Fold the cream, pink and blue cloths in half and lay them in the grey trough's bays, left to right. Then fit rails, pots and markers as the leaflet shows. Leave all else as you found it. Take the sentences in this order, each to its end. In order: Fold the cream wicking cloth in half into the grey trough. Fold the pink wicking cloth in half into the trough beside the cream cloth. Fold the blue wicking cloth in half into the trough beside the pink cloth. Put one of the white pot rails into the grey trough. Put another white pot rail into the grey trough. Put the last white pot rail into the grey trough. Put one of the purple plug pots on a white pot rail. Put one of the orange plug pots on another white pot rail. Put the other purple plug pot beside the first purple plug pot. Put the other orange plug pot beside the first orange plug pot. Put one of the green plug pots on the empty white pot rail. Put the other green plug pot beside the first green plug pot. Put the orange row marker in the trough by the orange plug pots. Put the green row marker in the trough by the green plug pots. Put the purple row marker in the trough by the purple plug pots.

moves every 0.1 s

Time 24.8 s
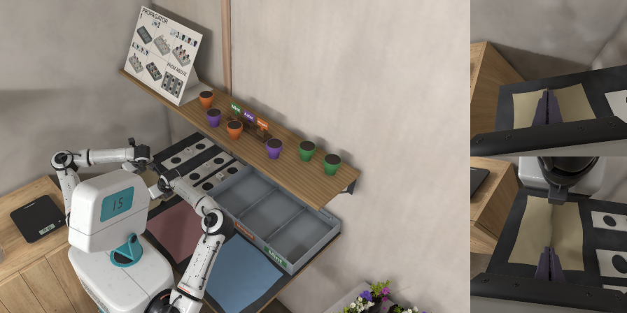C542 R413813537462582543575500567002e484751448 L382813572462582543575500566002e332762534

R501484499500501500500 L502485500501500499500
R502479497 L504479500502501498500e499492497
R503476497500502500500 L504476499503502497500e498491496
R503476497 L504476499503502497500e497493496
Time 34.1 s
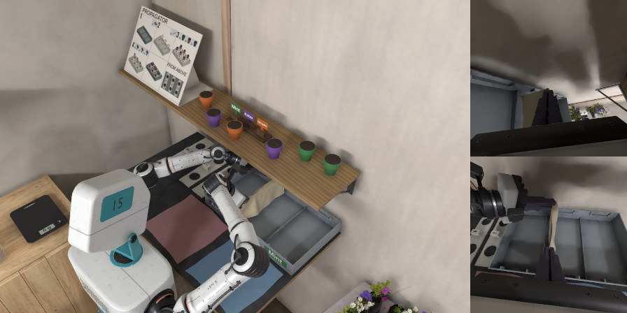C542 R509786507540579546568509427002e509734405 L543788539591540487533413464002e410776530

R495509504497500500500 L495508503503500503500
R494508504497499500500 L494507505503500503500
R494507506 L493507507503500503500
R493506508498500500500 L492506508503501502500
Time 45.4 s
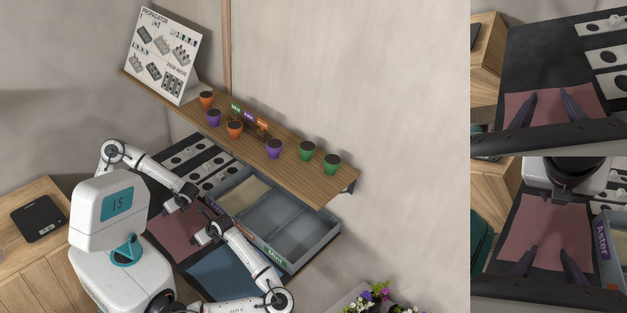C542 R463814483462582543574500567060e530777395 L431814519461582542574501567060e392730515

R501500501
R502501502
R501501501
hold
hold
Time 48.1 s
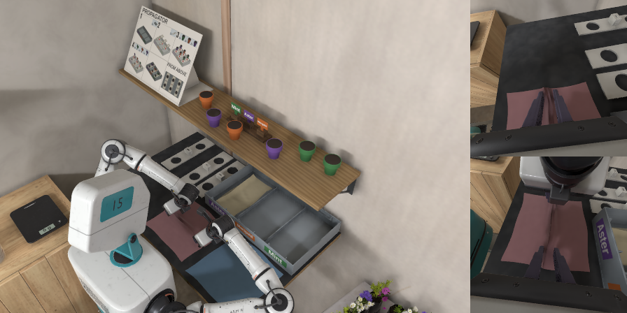C542 R463816484462582543575500567025e531778394 L431816519462582543575500567024e393730515

hold
L500502500499500500500
R501502501499500500490 L500502500499500500492
R501502501499500500490
hold
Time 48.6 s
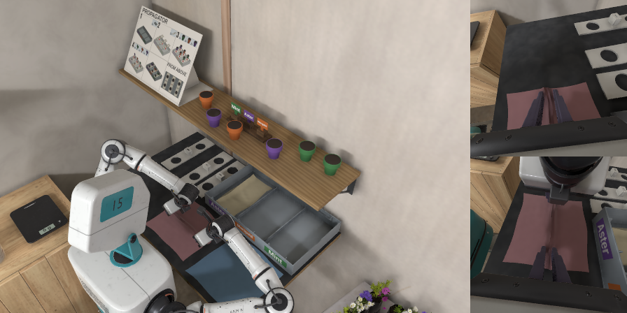C542 R463816484462582543575500567015e531778395 L431816519462582543575500567024e393730515

hold
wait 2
R501502500500500500503
hold
R500502500500500499497
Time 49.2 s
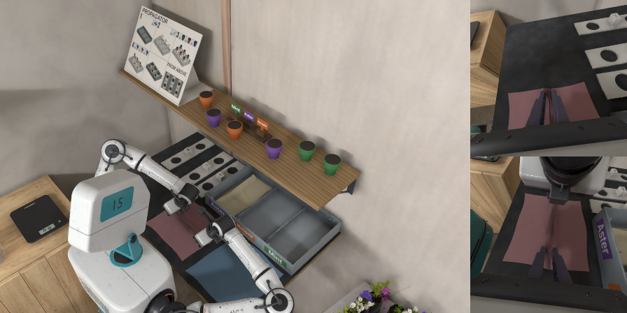C542 R463816484461582543575500567018e531778394 L431816519462582543575500567017e393730515

hold
hold
R500502500500500500509
hold
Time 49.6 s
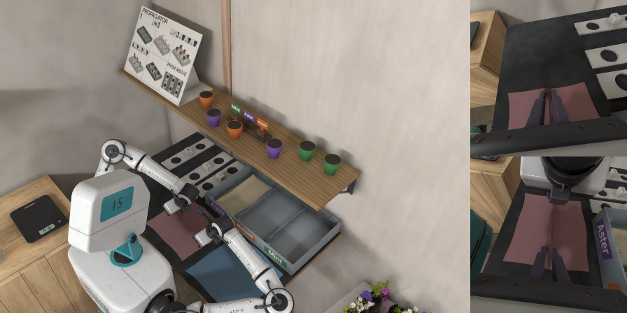C542 R463816484462582544575499567015e531778394 L431816519462582543575500567017e393730515

hold
R501502501499500500494 L500502500500500500492
hold
hold
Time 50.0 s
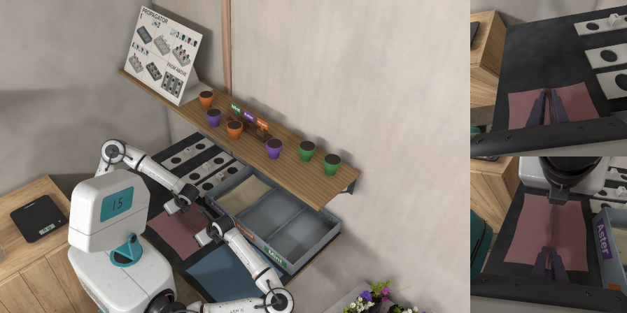C542 R463816484462582543575500567009e531778395 L431816519462582543575500567017e393730515

hold
R500502500
hold
R500502500500500500495 L500502500499500500495
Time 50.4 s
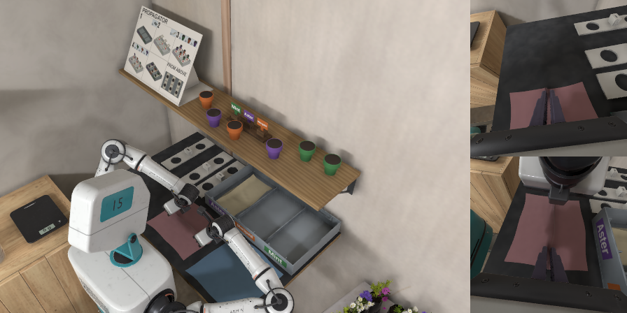C542 R463816484462582543575500567002e531778395 L431816519462582543575500567002e393730515

hold
hold
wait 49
R500498500 L500497500
R499493500499499499500 L500493500
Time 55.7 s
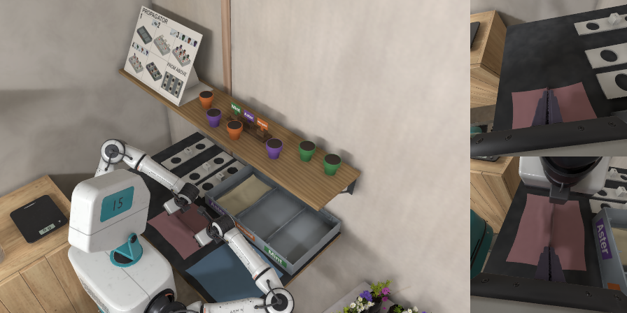C542 R463815484462582543575500567002e531778394 L431815519462582542575500567002e393730515

R499489500 L499489500
R499488499 L499488500501500500500
R500484499500501500500 L502484500502500499500
R501479499500502500500 L504479500503501497500
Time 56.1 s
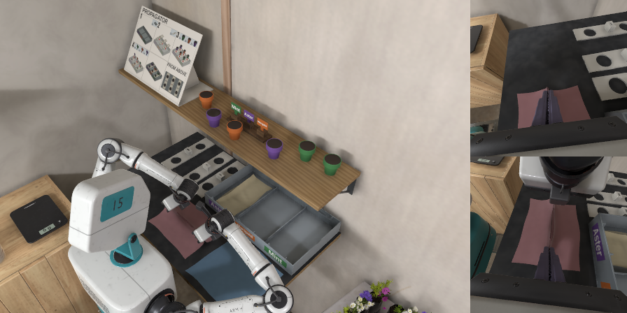C542 R463809484462582543575500566002e530775396 L432808519463582544575498566002e390728514

R502477498500502500500 L504477500503502496500
R501477498500502500500 L504477501503503497500
R501477498499502500500 L505477501503503497500
R502477498500503500500e497486499 L504477500503502497500
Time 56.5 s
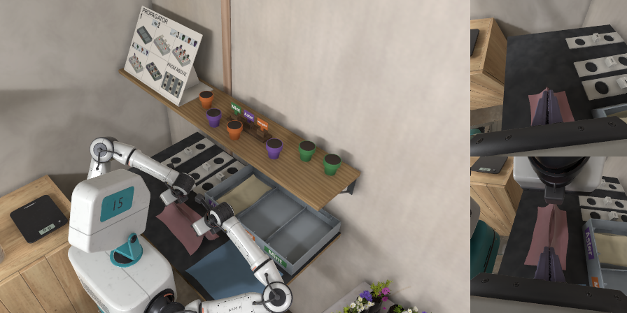C542 R463798483464582544577500564002e529770396 L434798519470582549577491563002e386724511

R502477498500503500500e497486498 L504477500503502497500
R502477498500502500500e497488500 L505477500503502496500
R501477499500502500500e497488501 L504477501503502496500
R501478499500502500500 L504479501503502497500
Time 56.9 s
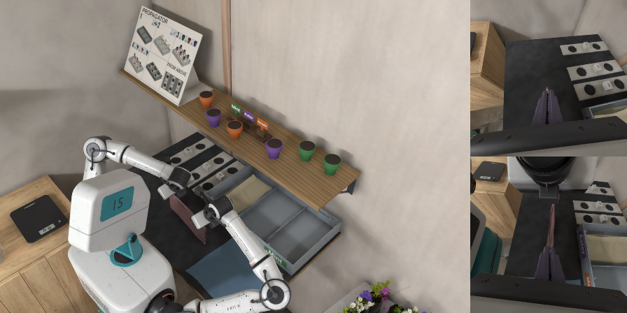C542 R464788482466582545579500561002e528764396 L436788519476581553578484560002e382721508

R500487499 L503487500
L501496500
L500500500500500500500
hold
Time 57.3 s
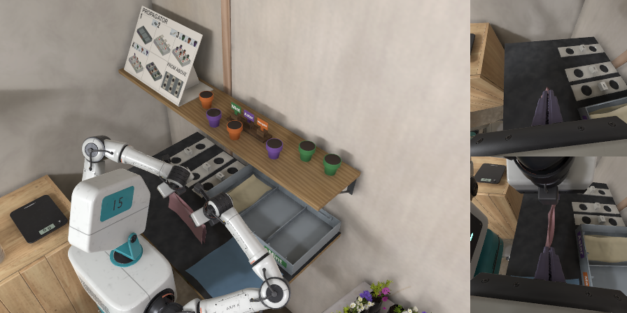C542 R464786482466582545580500561002e527762396 L436786519476581554579483560002e382720507

hold
hold
hold
hold
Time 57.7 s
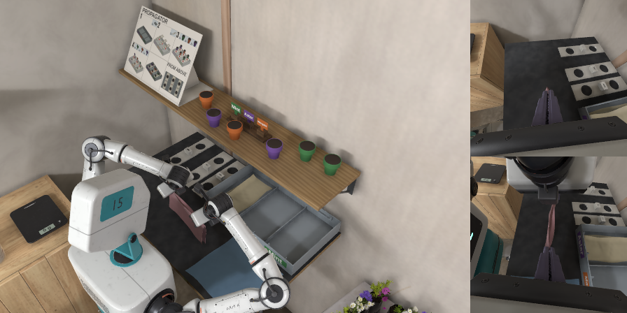C542 R464786482466582545580500561002e527763396 L436786519477581554579483560002e381720507

R501499499500501501500 L501500500500501499500
R503498496500504502500 L506498500502503497500
R505496493499506502500 L512496499504506495500
R506494491498507503500 L516494498504507494500
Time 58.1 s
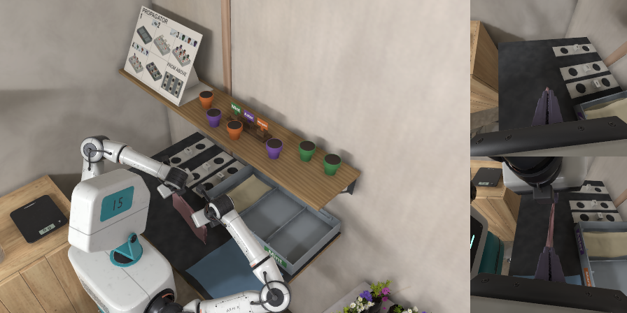C542 R466785480466582547583503555002e528763394 L440785519484580558581477554002e381720506

R507494491498507503500 L517494497504508493500
R508494491499508503500 L519494497504508493500
R508493490499508503500 L519494497504508492500
R508494490498508503500 L521494497504509492500
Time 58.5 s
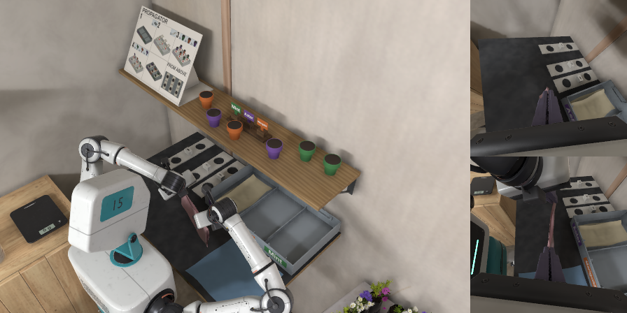C542 R469782475468581549589508545002e528762388 L448782518500577564583464542002e380719505

R508494490498509503500 L522493497504510492500
R508494490498510503500 L523493496504510491500
R509494489498510503500 L524493495503510490500
R509494489499511503500 L525494495503511491500
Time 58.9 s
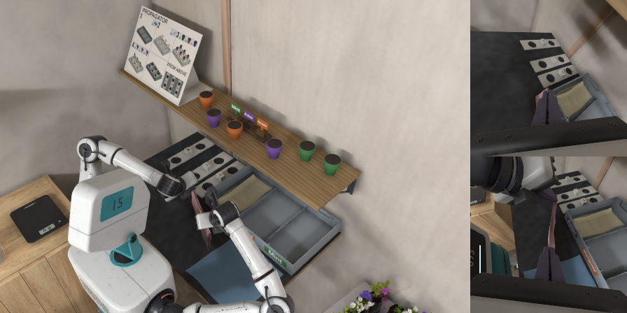C542 R473780472471581551594513532002e528762382 L457779516518573567583453529002e379718505

R509494489499511503500 L526495494503511491500
R509495489499511503500 L527495494502511490500
R509495490499511503500 L528495494502512490500
R509496490499512503500 L529496493502513490500e497503504
